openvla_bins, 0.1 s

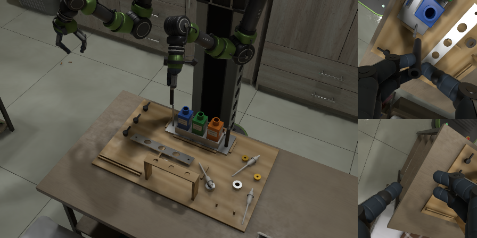R -423 -285 1595, 13 66 74, 98 -17 -2, 40, tips 0 -29 145, 12 28 147, -12 28 146. L -26 -133 1523, -11 66 74, 6 75 -66, 5, tips 0 12 145, 12 -10 145, -12 -11 146. Base. Camera 1298, 1 -68 -73

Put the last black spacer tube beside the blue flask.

128 128 128 128 128 128 80 128 128 128 128 128 128 128 128 128 129 128 129 127 132 128 0 128 128 128 128 128 128 128 128 128 128 128 128
